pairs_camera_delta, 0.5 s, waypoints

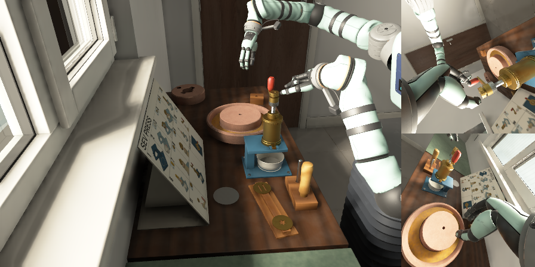R 177 -253 1194, 6 86 51, -54 46 -70, 35, tips 13 16 105, 17 63 106, 3 63 105. L 242 -127 914, -77 24 59, -43 49 -76, 21, tips 13 -15 104, 13 -59 104, 5 -37 62. Base. Camera 661, -5 -85 -52

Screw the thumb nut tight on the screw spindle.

R: thumb thumb_x=+0 thumb_y=+0 thumb_z=+0 index index_x=+0 index_y=+1 index_z=+0 middle middle_x=+0 middle_y=+0 middle_z=+0 | L: position x=-26 y=+10 z=+22 rotation rx=-0.1 ry=-4.7 rz=-2.8 grip=+1 thumb thumb_x=-1 thumb_y=-1 thumb_z=+0 index index_x=+0 index_y=-4 index_z=+1 middle middle_x=+0 middle_y=+0 middle_z=+0
